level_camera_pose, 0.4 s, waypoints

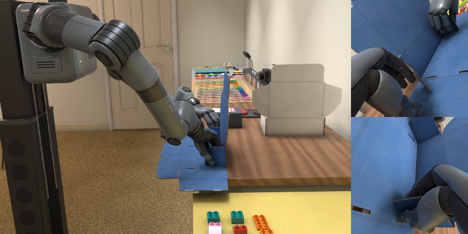R 110 447 1135, 37 92 -15, 42 -2 91, 0, tips 15 36 123, 24 50 122, 6 51 123, -13 52 119. L 120 430 1407, 27 89 -36, -52 46 72, 36, tips 16 -21 124, 26 -73 125, 6 -73 125, -15 -73 121. Base. Camera 1247, -1 25 97, 100 4 0
R527612534537592485542498591000t500500500i500500500m500500500r500500500 L530607602527589464448546572036t500500500i500500500m500500500r500500500 B500500500

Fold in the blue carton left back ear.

R527616533535593485542499591000t504515495i500496499m500498499r500502501 L526608594534591475428542555033t500498499i500501500m500501500r500502500
